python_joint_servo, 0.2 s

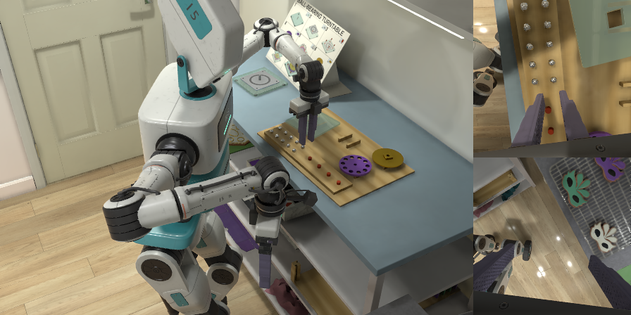R joints 6 110 11 119 116 -94 31, 323 -393 197, 0 0 -100, 0 -100 0, 128. L joints 102 67 -99 126 -85 89 12, 361 276 75, 0 0 -100, 72 70 0, 26. Torso joints 360. Base. Camera 428 -1289 1194, -15 78 -61, 98 18 -2
right.servo_j([0.102, 1.922, 0.187, 2.082, 2.018, -1.642, 0.543])
right.gripper.move(0.128)
left.servo_j([1.775, 1.175, -1.730, 2.196, -1.489, 1.550, 0.215])
left.gripper.move(0.026)
torso.move(0.360)
base.move(0.000, 0.000, 0.000)

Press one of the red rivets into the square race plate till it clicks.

right.servo_j([0.104, 1.921, 0.186, 2.083, 2.019, -1.643, 0.544])
left.servo_j([1.740, 1.051, -1.723, 2.150, -1.508, 1.514, 0.292])
